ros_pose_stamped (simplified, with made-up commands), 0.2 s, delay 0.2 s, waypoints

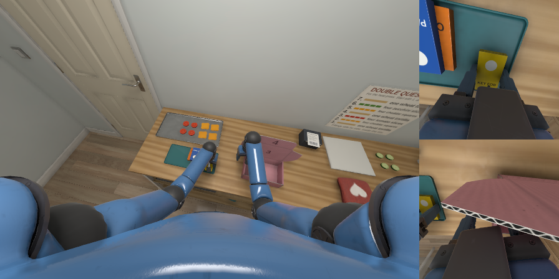R 478 -212 111, 0 0 -100, 0 -100 0, 63. L 475 -2 18, 0 0 -100, -24 -97 0, 49. Base. Head 0 57. Camera 100 0 909, 54 0 -84, 0 -100 0
right_pose: {position: {x: 0.4778, y: -0.2123, z: 0.1106}, orientation: {x: -1.000, y: 0.000, z: -0.002, w: 0.001}}
right_gripper: {position: 0.0625}
left_pose: {position: {x: 0.4748, y: -0.0017, z: 0.0181}, orientation: {x: 0.993, y: -0.122, z: 0.000, w: 0.002}}
left_gripper: {position: 0.0494}
base: {forward: 0.0000, left: 0.0000, turn_left: 0.000}
head: {pan: -0.002, tilt: 0.996}

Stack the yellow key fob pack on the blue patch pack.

right_pose: {position: {x: 0.4779, y: -0.2123, z: 0.1105}, orientation: {x: -1.000, y: 0.000, z: -0.001, w: 0.002}}
left_pose: {position: {x: 0.4751, y: -0.0017, z: 0.0313}, orientation: {x: 0.993, y: -0.115, z: 0.001, w: 0.000}}
left_gripper: {position: 0.0432}
base: {forward: 0.0000, left: -0.0009, turn_left: 0.000}
head: {pan: -0.012, tilt: 0.996}
